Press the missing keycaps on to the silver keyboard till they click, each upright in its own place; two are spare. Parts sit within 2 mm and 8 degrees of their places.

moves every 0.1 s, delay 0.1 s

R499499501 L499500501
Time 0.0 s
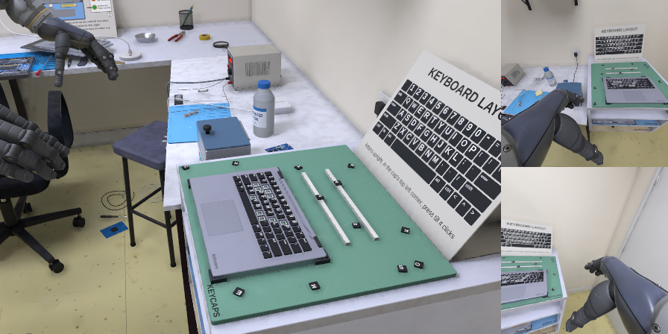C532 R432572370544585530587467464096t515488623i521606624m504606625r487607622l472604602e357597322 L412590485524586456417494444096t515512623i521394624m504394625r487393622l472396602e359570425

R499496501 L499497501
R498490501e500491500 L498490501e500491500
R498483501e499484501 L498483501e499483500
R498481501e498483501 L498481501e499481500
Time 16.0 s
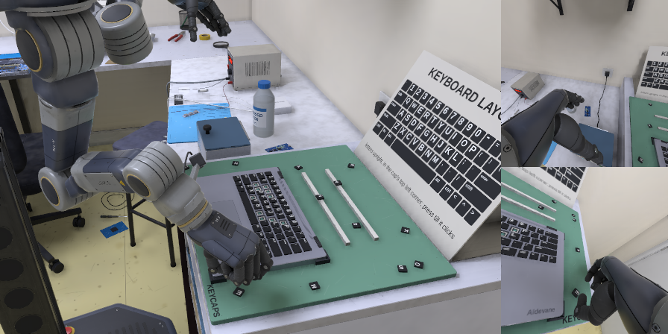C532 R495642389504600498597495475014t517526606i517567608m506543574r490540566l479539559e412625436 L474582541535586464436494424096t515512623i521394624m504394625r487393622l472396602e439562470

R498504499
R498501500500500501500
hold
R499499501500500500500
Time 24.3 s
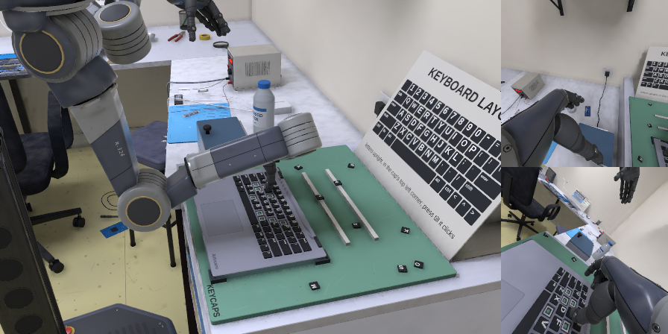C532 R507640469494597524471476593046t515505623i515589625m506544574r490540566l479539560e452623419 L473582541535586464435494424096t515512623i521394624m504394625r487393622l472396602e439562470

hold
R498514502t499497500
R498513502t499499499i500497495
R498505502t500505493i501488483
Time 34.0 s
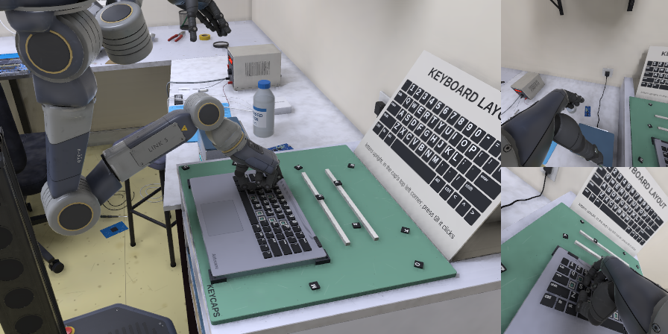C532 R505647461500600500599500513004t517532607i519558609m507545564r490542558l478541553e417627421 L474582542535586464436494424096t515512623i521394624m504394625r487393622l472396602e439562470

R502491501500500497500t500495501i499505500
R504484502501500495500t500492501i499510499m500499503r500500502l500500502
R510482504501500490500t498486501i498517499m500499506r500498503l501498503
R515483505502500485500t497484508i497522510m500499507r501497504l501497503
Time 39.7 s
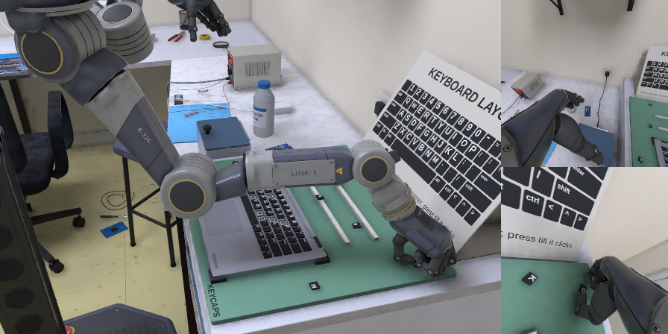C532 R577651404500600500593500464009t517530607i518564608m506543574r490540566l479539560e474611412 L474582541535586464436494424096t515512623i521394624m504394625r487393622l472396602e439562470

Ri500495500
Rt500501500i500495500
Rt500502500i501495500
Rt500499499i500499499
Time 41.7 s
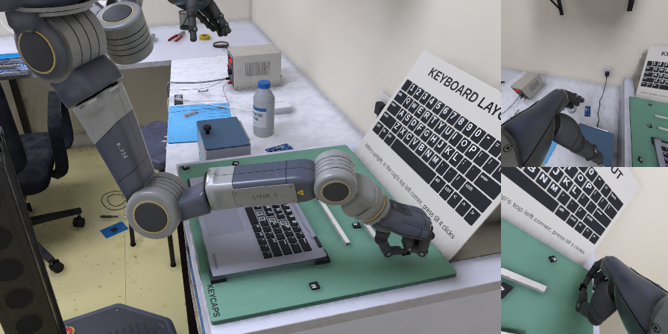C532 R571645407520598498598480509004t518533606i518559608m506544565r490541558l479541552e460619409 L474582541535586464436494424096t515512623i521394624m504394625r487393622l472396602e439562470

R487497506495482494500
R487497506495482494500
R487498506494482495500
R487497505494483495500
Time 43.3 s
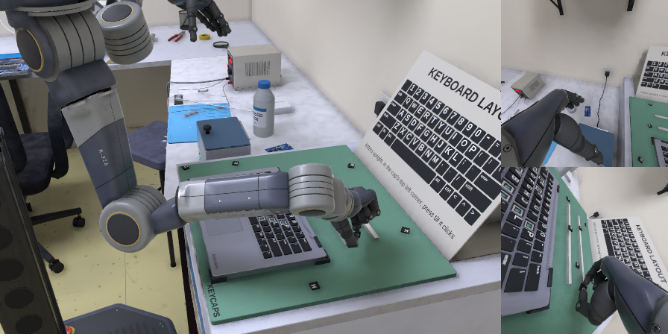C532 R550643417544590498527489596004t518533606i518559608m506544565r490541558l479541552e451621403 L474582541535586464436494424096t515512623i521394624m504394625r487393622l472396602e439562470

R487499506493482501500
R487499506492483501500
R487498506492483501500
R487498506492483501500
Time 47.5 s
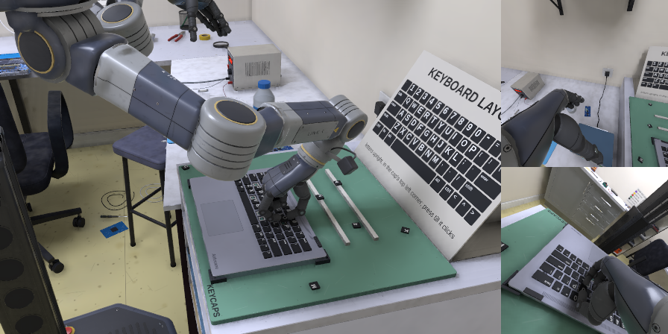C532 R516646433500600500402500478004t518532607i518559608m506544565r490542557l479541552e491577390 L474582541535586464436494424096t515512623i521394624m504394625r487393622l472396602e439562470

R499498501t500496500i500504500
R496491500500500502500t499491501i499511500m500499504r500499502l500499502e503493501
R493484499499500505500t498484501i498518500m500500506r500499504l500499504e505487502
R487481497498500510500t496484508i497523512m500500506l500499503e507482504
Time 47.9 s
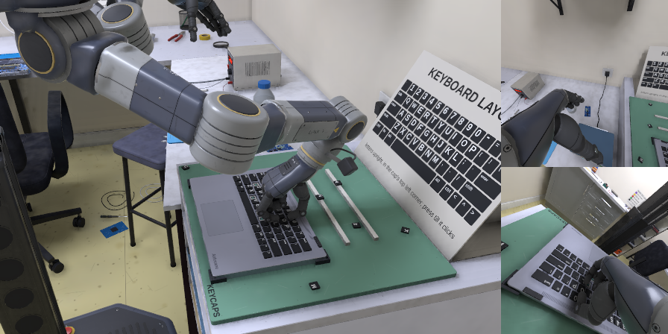C532 R515646433499600500403499478011t518528607i518563608m506544565r490542558l478541552e492573391 L474582541535586464436494424096t515512623i521394624m504394625r487393622l472396602e439562470

R482483495497500515500t498483515i498517517m500500505e509483509
R483486495496500514500t500489514i499510513m500499504r500500502l500500502e508485510
R486491497497500511500t500493508i500504505e506490509
R491499498499500507500i500502501r500500502e503498506
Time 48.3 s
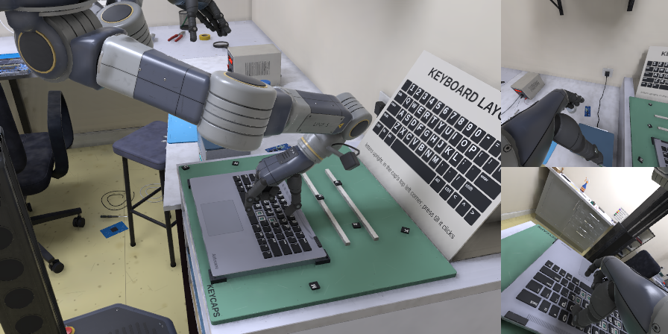C532 R509639431481598496404480478043t515507621i515587623m506544573r490541561l478540556e495566393 L474582541535586464436494424096t515512623i521394624m504394625r487393622l472396602e439562470

R496507500t499499501r500500502l500500502e502504506
R498510500r500500502
R499510501t500499500r500500502l501500501
R498512501l501500501
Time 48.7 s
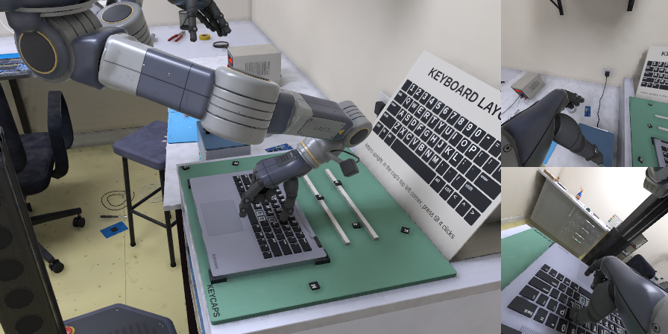C532 R506640430475597495406474478046t515505624i515589624m506543574r490541564l478540558e496566395 L474582541535586464436494424096t515512623i521394624m504394625r487393622l472396602e439562470

R498515500t500497500r500499501l501499501
Rr500499501
R497514499t499495500
hold
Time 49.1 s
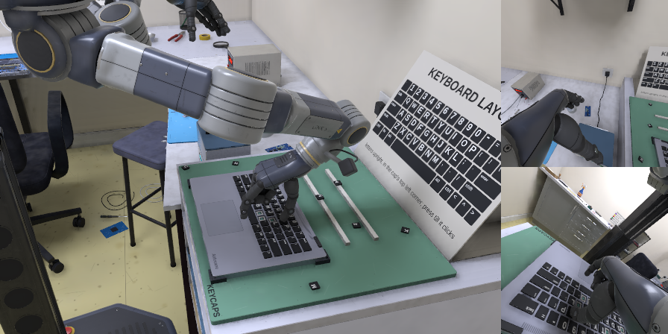C532 R507641431478597495405477478044t516507623i515589624m506543574r490540566l479539560e496566395 L473582542535586464435494424096t515512623i521394624m504394625r487393622l472396602e439562470

Rt500493501
R497511500499500504500t500496500i500497496
R497503500t501503494i501488483
R497496499t501508484
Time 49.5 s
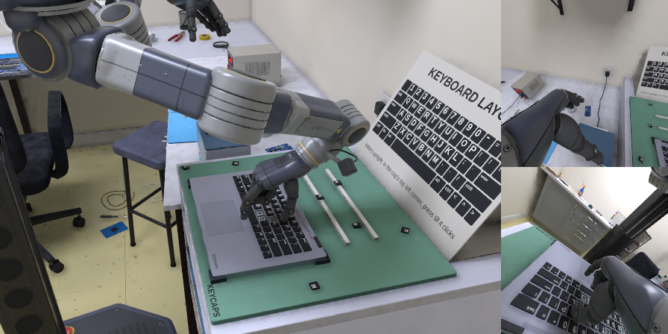C532 R507641430479598495405478478043t515508623i515588624m506543574r490540566l479539560e496566394 L473582542535586464436494424096t515512623i521394624m504394625r487393622l472396602e439562470

R498491497500501500500t501509485i501491488
R499488495500503494500t500509489i501491497
R500490491500504489500t501509497i501495500e493485481
R502493487501505486500t501506499i501495500e490483477
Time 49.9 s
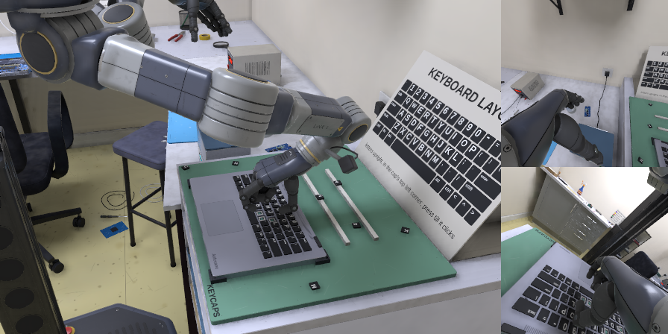C532 R507638429481598495404480480027t516517607i516574608m506543574r490540566l479539560e494564391 L474582541535586464436494424096t515512623i521394624m504394625r487393622l472396602e439562470

R505495484501505485500i500497500
R508496481501506485500
R510498477500507485500t500501500
R512499472500508486500t499499500e481490476
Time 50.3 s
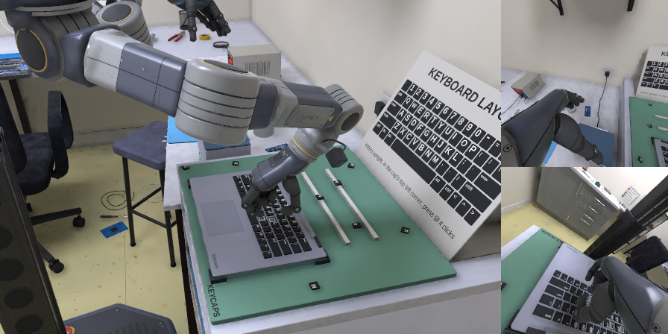C532 R511636422503600497401502488018t517523606i517569608m506543574r490540566l479539560e488558379 L474582541535586464436494424096t515512623i521394624m504394625r487393622l472396602e439562470

R517501466500510490500t500503499i501496499m500500499r500500499l500500499e484494481
R521504460501512495500t500502500i500501500m500501500r500500501l501500500e488501487
R522508460502512501500t500503499i500497499r500500499l500500499e494509495
R521509463503511507500t500501500i499502500m500500501r500500501l500500501e504514506
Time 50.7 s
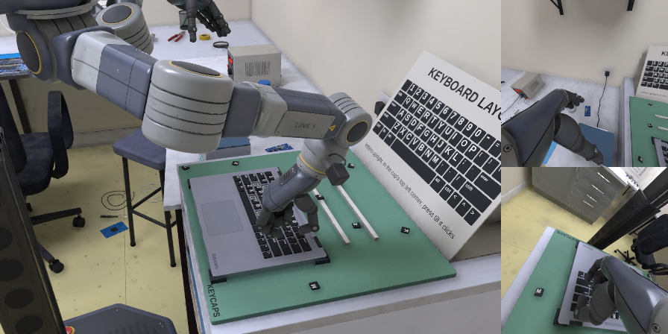C532 R518637410517599496401517501016t517524606i517567607m506543573r490540566l479539559e481556370 L474583541535586464435494424096t515512623i521394624m504394625r487393622l472396602e439563470

R516510472503509509500e512515514
R511509482503507509500
R506507490502504507500
R502506495501502504500
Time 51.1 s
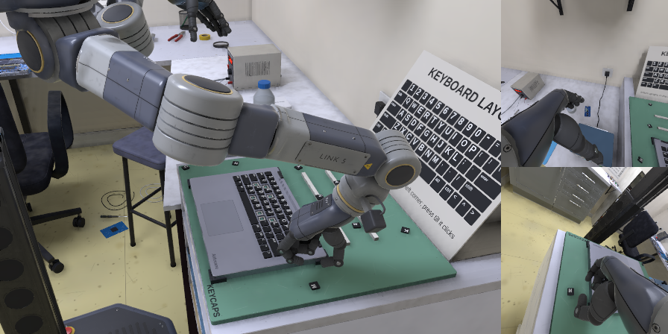C532 R526641395506600499402506517015t517526606i517568607m506543574r490540566l479539560e484562375 L474582541535586464436494424096t515512623i521394624m504394625r487393622l472396602e439562470

R499504498
hold
hold
hold
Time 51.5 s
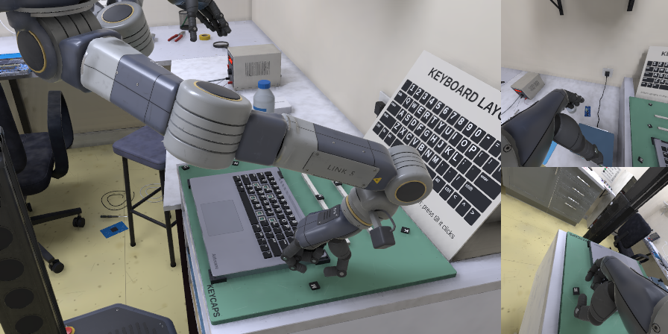C532 R527644393500600501402500520015t517526606i517568607m506543574r490540566l479539560e486564377 L474582541535586464436494424096t515512623i521394624m504394625r487393622l472396602e439562470

R499507501500501500500
R499514501
R498515501
R499510500
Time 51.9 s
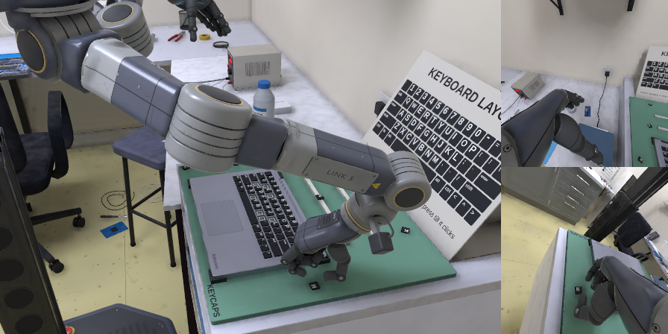C532 R527646393500600501402500521015t517526606i517568607m506543574r490540566l479539560e486566379 L474582541535586464436494424096t515512623i521394624m504394625r487393622l472396602e439562470

R498506500
R498503501
hold
R499500500
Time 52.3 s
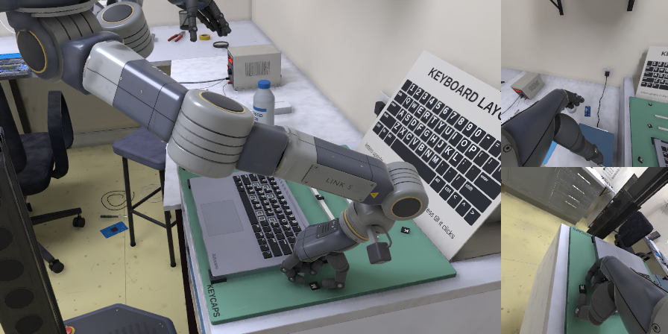C532 R527651393500600501402500520015t517526606i517568607m506543574r490540566l479539560e487569380 L474582541535586464436494424096t515512623i521394624m504394625r487393622l472396602e439562470

hold
hold
Rt501504500i501496500
hold
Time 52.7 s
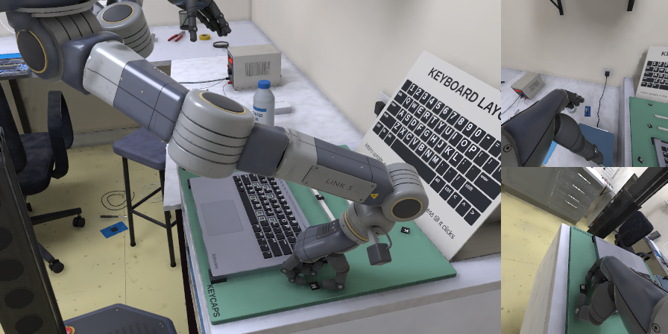C532 R527651393500600501402500521015t517526606i517568607m506543574r490540566l479539560e487569380 L474582541535586464436494424096t515512623i521394624m504394625r487393622l472396602e439562470

Rt501504500i501496500
Ri500496500
Rt500502500i500496500
Ri500496500
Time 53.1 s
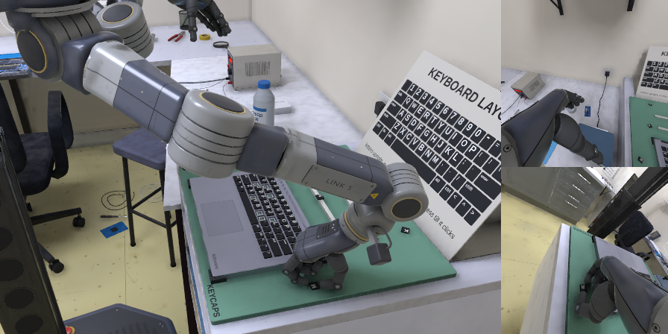C532 R527651393500600501402500521008t518530606i518564607m506543574r490540566l479539560e487569380 L474582541535586464436494424096t515512623i521394624m504394625r487393622l472396602e439562470

Rt500503500i501496500
Rt500503500i501496500
Rt500503500i500495500
Rt500499500i499500500
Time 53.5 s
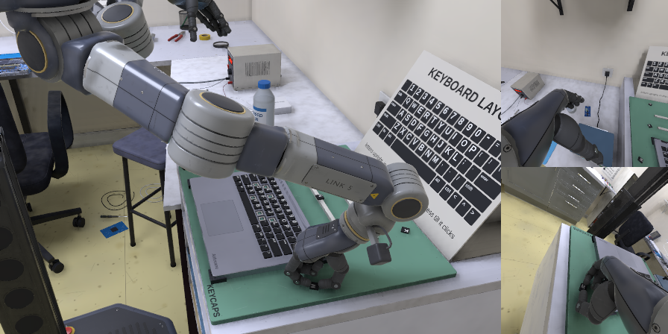C532 R527651393500600501402500521003t518533606i519559608m506543574r490540566l479539560e487569380 L474582541535586464436494424096t515512623i521394624m504394625r487393622l472396602e439562470

Rt500501498i500498498m500500499r500500498l500500498
Rt501503498i501497498m500500497r500500497l501500497
Ri501496498
Rm500500497r500500497l501501497e501505502
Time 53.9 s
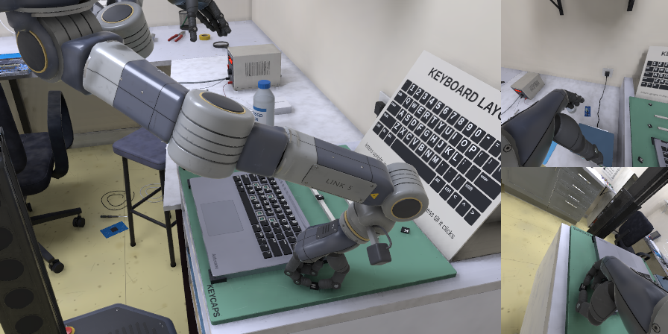C532 R527651393500600501402500521003t518533606i518559608m506543572r490540564l479539558e487569380 L474582541535586464436494424096t515512623i521394624m504394625r487393622l472396602e439562470

Rt500504498m500500497r500500497e497512501
R498499501m500500497l500500498e496518501
Rm500500497r500500497l500500498e495516501
Re497516503
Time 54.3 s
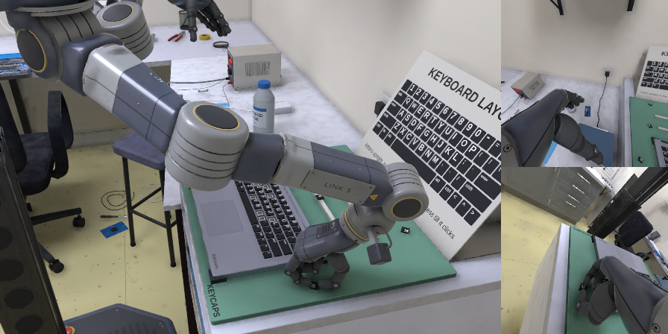C532 R527651393500600501402500521003t518533606i519559608m506543569r490540561l479540555e485573380 L474582541535586464436494424096t515512623i521394624m504394625r487393622l472396602e439562470

Rm500500497r500501498l500501498e496517504
Re497516505
R499497500e499512505
R499493500m500501499r500501498l500501499e500502501
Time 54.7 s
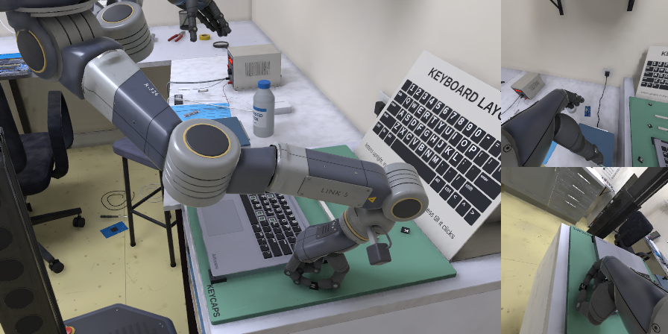C532 R527651393500600501402500521003t518533606i519559608m506543566r490541559l479540553e483580380 L474582541535586464436494424096t515512623i521394624m504394625r487393622l472396602e439562470

R498492501499502499500e499496496
R497491502499505498500
R496492503499508496500
R495492505499512494500
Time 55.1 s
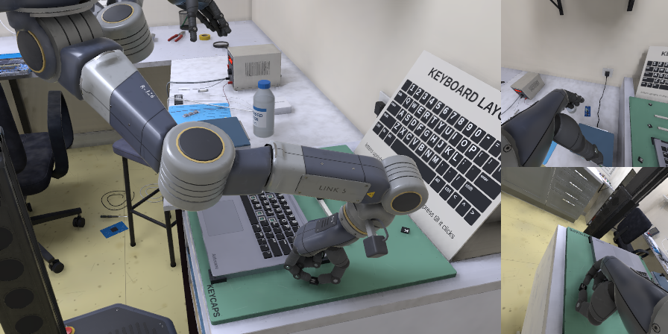C532 R527648393503600500403503525004t518533606i519559608m506544565r490542557l478541552e481580378 L474582541535586464436494424096t515512623i521394624m504394625r487393622l472396602e439562470

R494492507499515492500
R494492508500516492500
R494493509501517491500
R493494510501517491500
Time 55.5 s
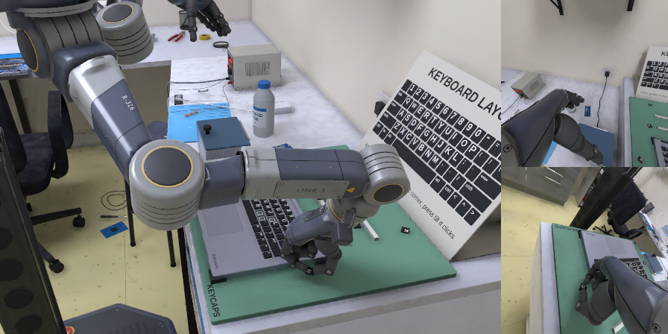C532 R526645396514599497412514546004t518533606i519559608m506544565r490542557l478541552e473583371 L474582541535586464435494424096t515512623i521394624m504394625r487393622l472396602e439562470

R493495510502517492500
R492496510503517492500e476511491
R493495510503517492500
R493495510504517493500
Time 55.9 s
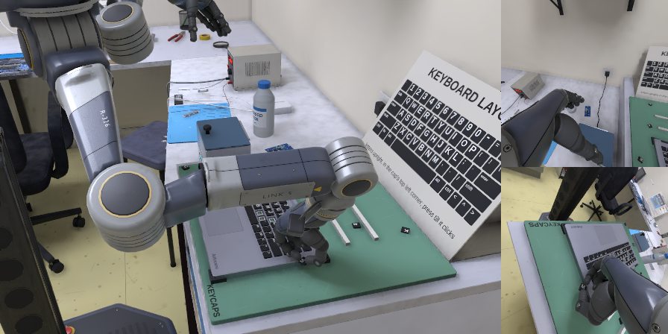C532 R524643400525597494430522568004t518533606i519559608m506544565r490542557l478541552e461589367 L474582541535586464436494424096t515512623i521394624m504394625r487393622l472396602e439562470

R493496510505517493500
R493497510505517493500e473522505
R492497511506517494500
R492497511507517495500
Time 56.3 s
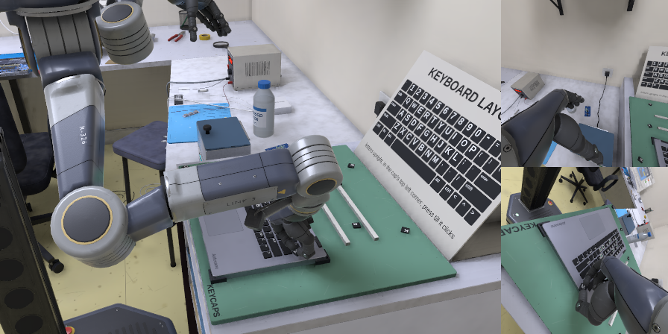C532 R521641405533594493453523585004t518533606i519559608m506544565r490542557l478541552e450596366 L474582541535586464436494424096t515512623i521394624m504394625r487393622l472396602e439562470

R493497511507516495500
R494497511507516496500
R493498511508517497500
R493498511508517498500
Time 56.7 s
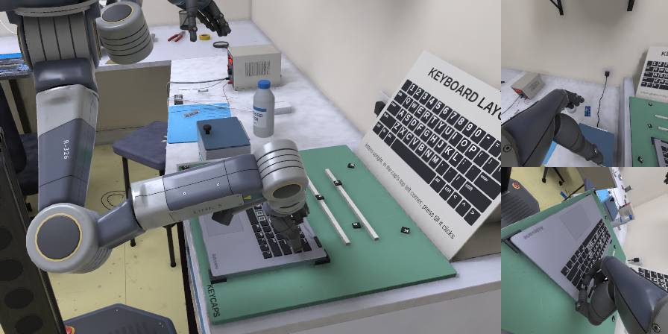C532 R519640409538592495477515596004t518533606i519559608m506544565r490542557l478541552e439605371 L474582541535586464436494424096t515512623i521394624m504394625r487393622l472396602e439562470

R493498511508517499500e480520522
R493498511508517499500e483529539
R494498511509517499500e487536557
R494498512509517499500e491532563
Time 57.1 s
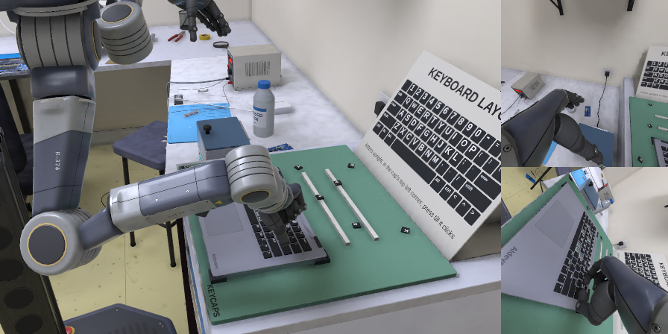C532 R516640414538592496504502600004t518533606i519559608m506544565r490542557l478541552e429615382 L474582541535586464436494424096t515512623i521394624m504394625r487393622l472396602e439562470

R493499512508517500500e493523560
R493499511508517501500e494515555
R493499510508516502500e494509549
R494499510507517502500e495504545
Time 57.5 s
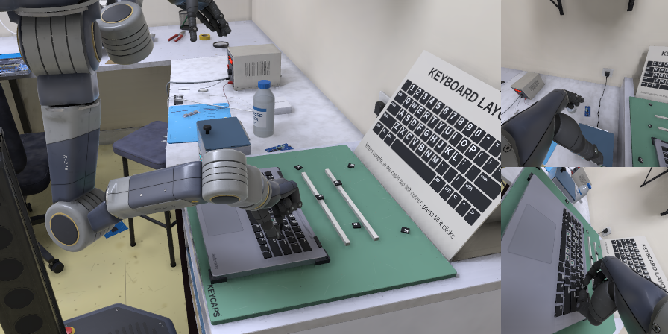C532 R514639419537593499530489595004t518533606i519559608m506544565r490542557l478541552e425626409 L474582542535586464436494424096t515512623i521394624m504394625r487393622l472396602e439562470

R494500511507517503500
R494500511507517504500
R495499511507517505500e493498528
R495500511506516506500e490497520
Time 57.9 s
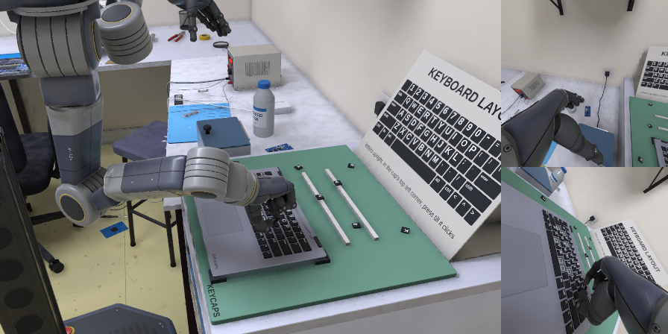C532 R512640423532595500554481582004t518533606i519559608m506544565r490542557l478541552e423627428 L474582542535586464436494424096t515512623i521394624m504394625r487393622l472396602e439562470

R494501510505516506500e489497516
R494500509505517506500e488497515
R495501510505517507500
R495501510504517507500
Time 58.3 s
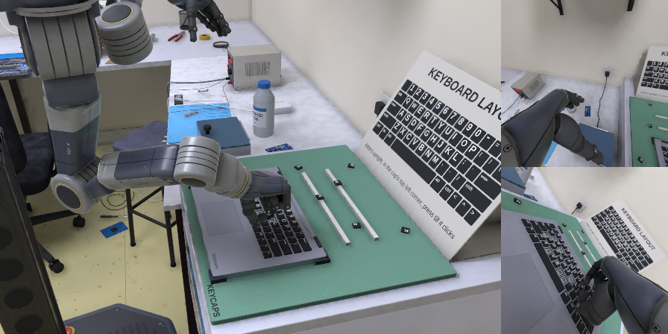C532 R509640428523597502574482564004t518533606i519559608m506544565r490542557l478541552e418626436 L474582541535586464436494424096t515512623i521394624m504394625r487393622l472396602e439562470

R496502510503517507500
R496502510502517507500
R496503509501517507500
R496504509501518507500
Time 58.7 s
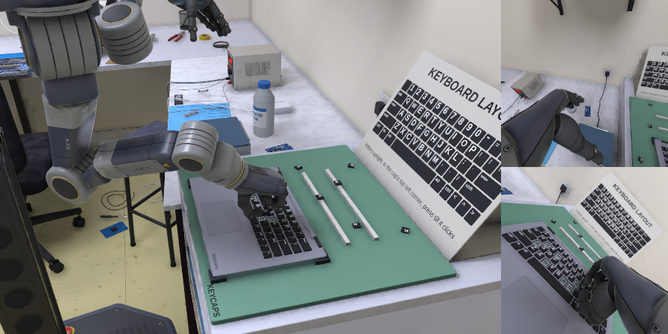C532 R507642432512599501590489542004t518533606i519559608m506544565r490542557l478541552e414624442 L474582542535586464436494424096t515512623i521394624m504394625r487393622l472396602e439562470

R496505508501516507500e495496509
R497505506500513506500
R498505504500510504500
R498504502500507503500
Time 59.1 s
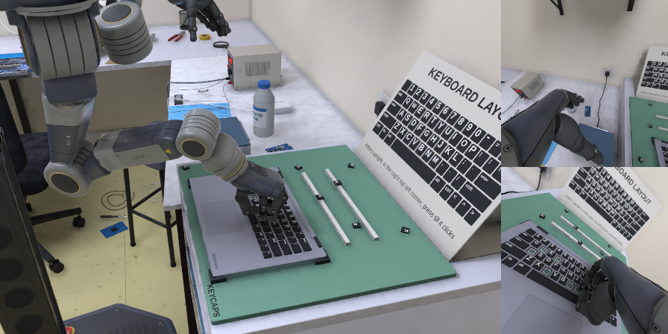C532 R506644435503600500598497522004t518533606i519559608m506544565r490542557l478541552e411622445 L474582542535586464436494424096t515512623i521394624m504394625r487393622l472396602e439562470

R498503501500505502500
R499503500
hold
hold
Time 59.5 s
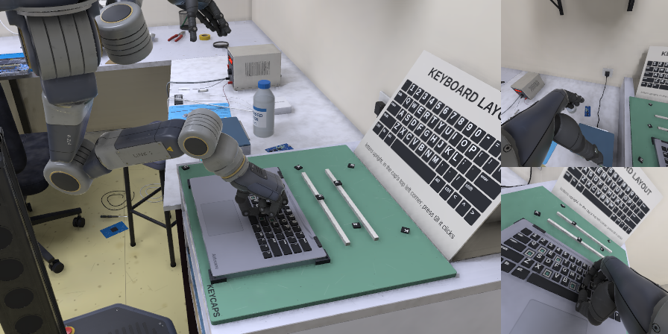C532 R506646435500600500599500514004t518533606i519559608m506544565r490542557l478541552e411622446 L474582542535586464436494424096t515512623i521394624m504394625r487393622l472396602e439562470

hold
R499501500500495500500
R499503500500492500500
R499502500500494499500
hold
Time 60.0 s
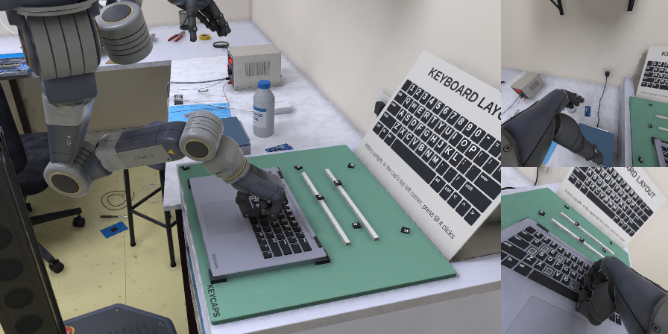C532 R506646435500600500598500520004t518533606i519559608m506544565r490542557l478541552e411622445 L474582542535586464436494424096t515512623i521394624m504394625r487393622l472396602e439562470

hold
Rt499503498r499501500
Rt499503499i500497499
R499501500t500501500i500499500r500501500
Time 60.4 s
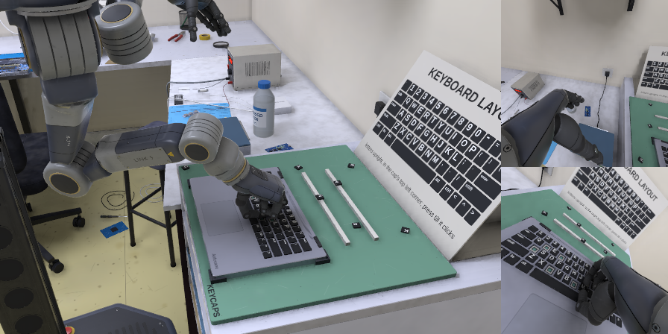C532 R506647435501600500597499522004t518533606i519559608m506544565r490542557l478541552e411622445 L474582542535586464436494424096t515512623i521394624m504394625r487393622l472396602e439562470

Rt501499500i500501500r501499500
Rt501497501i500502500
R499498500t501496500i500504500
R501491500500500498500t499491501i499511500m500499503r500499502l500499502
